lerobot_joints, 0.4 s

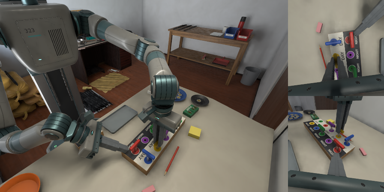R joints 29 14 -29 104 -138 72 -14, 674 6 832, 47 62 -63, 80 -60 0, 0. L joints 78 15 -76 59 -105 92 -40, 759 113 859, 0 -1 -100, -99 -14 0, 11. Torso joints 679. Camera 964 -174 1343, -57 57 -59, 70 71 1
{"right_j1.pos": 29.4, "right_j2.pos": 13.5, "right_j3.pos": -29.2, "right_j4.pos": 104.4, "right_j5.pos": -138.4, "right_j6.pos": 72.2, "right_j7.pos": -13.7, "right_grip.pos": 0, "left_j1.pos": 77.8, "left_j2.pos": 14.8, "left_j3.pos": -76.4, "left_j4.pos": 58.9, "left_j5.pos": -105.5, "left_j6.pos": 92.2, "left_j7.pos": -39.8, "left_grip.pos": 8, "t1.pos": 679.4}

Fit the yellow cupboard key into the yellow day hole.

{"right_j1.pos": 29.5, "right_j2.pos": 13.5, "right_j3.pos": -29.5, "right_j4.pos": 103.8, "right_j5.pos": -138.5, "right_j6.pos": 72.5, "right_j7.pos": -13.7, "right_grip.pos": 0, "left_j1.pos": 77.6, "left_j2.pos": 14.6, "left_j3.pos": -76.5, "left_j4.pos": 58.4, "left_j5.pos": -105.7, "left_j6.pos": 91.9, "left_j7.pos": -40.0, "left_grip.pos": 0, "t1.pos": 678.9}
